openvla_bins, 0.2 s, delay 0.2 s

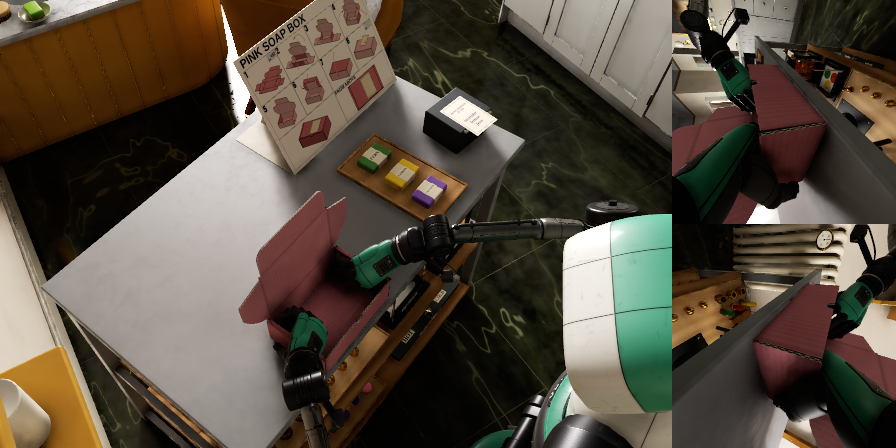R 24 90 1346, -58 -9 81, -61 70 -36, 3, tips 15 35 124, 24 54 125, 3 53 124, -13 52 121, -27 52 109. L -91 217 1247, -59 3 81, -60 65 -47, 31, tips 14 -19 125, 20 -65 125, 4 -67 125, -12 -61 122, -28 -63 110. Base. Camera 1904, -1 -59 -81

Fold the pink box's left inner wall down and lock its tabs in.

128 128 128 128 128 128 0 128 128 128 128 128 128 128 128 128 128 128 128 128 128 128 127 129 128 131 130 127 60 128 125 128 128 126 128 128 130 128 128 130 128 128 130 128 128 128 128
